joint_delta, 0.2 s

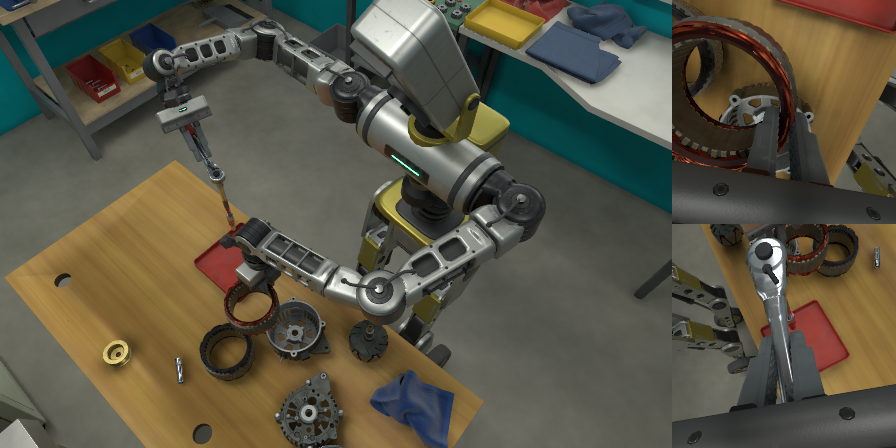R joints 77 91 -64 95 -50 91 -70, 368 -387 378, 11 64 -76, 98 -18 -1, 13. L joints 77 -9 -90 67 -103 87 -6, 417 -123 172, -1 0 -100, -99 -13 1, 11. Torso joints 473. Base. Camera 655 383 1176, -39 -43 -82, -74 68 0

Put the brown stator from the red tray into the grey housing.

R501503501503502500500487 L500539501581486507620489 B500500500
